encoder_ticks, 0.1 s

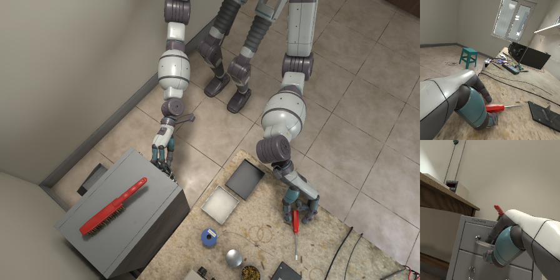R joints 42 2 -41 67 69 15 -33, 752 173 34, 58 51 -63, 74 0 67, 15, tips 22 38 153, 30 75 155, 6 72 153. L joints 32 19 19 100 -33 -77 121, 640 692 222, 64 40 -66, 53 -85 0, 17, tips 22 -32 153, 23 -84 155, 8 -55 93. Torso joints 408. Camera 903 507 1146, -30 -21 -93, -62 78 2
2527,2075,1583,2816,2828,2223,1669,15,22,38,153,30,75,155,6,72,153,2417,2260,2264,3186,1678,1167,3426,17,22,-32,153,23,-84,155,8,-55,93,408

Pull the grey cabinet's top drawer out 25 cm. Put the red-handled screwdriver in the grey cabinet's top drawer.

2531,2074,1584,2810,2830,2217,1670,8,22,43,153,30,68,155,5,70,155,2417,2259,2264,3182,1677,1170,3428,12,21,-32,153,23,-83,155,9,-55,93,408
